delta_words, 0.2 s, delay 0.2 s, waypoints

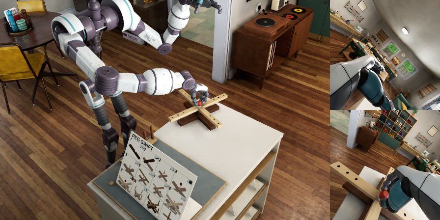R 143 1212 1532, 0 100 -2, 82 1 57, 21, tips 22 37 153, 33 80 154, 9 77 154. L 218 767 1870, 2 12 -99, -100 3 -2, 119, tips 21 14 152, 30 -130 154, 6 -130 154. Base. Camera 1329, -4 64 77, 100 6 0

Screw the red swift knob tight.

R left 1 down 1 away 1 cw 25 close 15t503534487i498481493m499486494 L right 1 down 1 tipaway 0 B500500500
